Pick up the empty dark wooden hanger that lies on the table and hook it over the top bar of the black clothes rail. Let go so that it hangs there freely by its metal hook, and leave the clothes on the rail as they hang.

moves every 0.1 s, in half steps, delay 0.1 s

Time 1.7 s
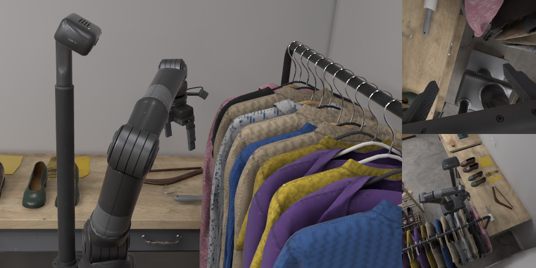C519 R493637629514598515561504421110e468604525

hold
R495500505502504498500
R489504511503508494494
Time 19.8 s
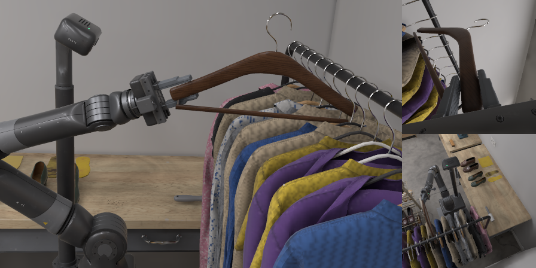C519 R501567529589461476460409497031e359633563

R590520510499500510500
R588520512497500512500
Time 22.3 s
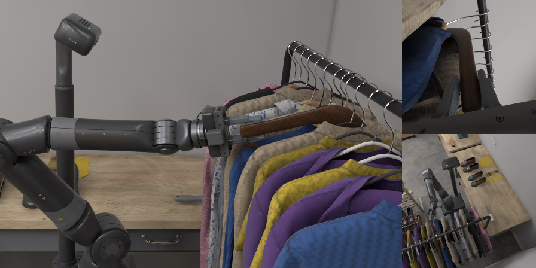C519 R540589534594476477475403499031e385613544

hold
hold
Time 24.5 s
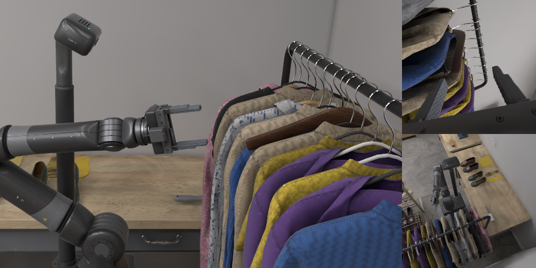C519 R506594546594475477474403499077e356636576

hold
R500500498
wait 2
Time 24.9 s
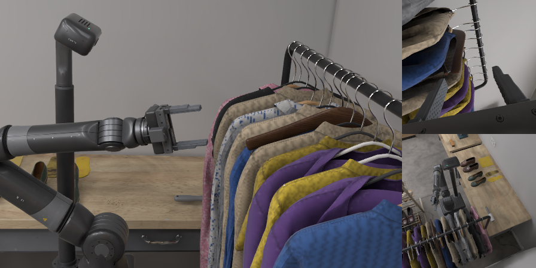C519 R507594546594475477474403499077e356636575

hold
hold
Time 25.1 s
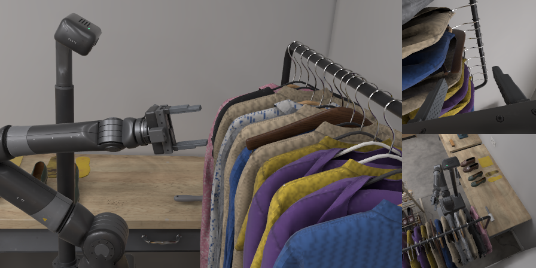C519 R506594545594475477474403499077e356636575

hold
hold
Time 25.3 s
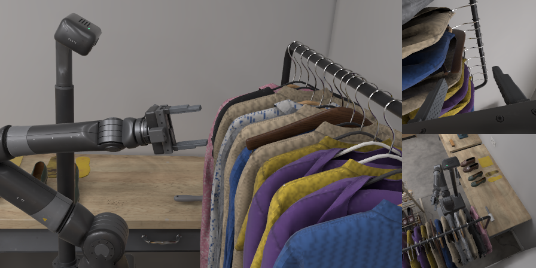C519 R506594545594475477474403499077e356636575

hold
hold
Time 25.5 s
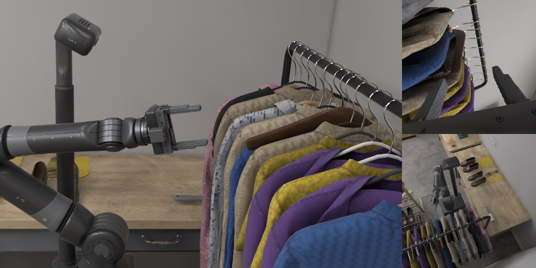C519 R506594545594475477474403499077e356636575

hold
hold
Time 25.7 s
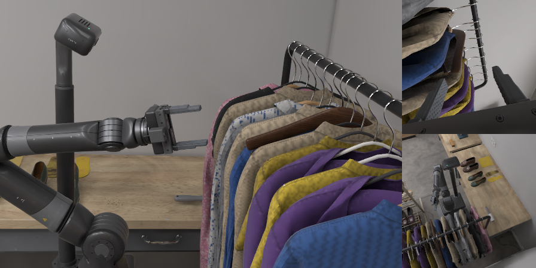C519 R506594545594475477474403499077e356636575

done
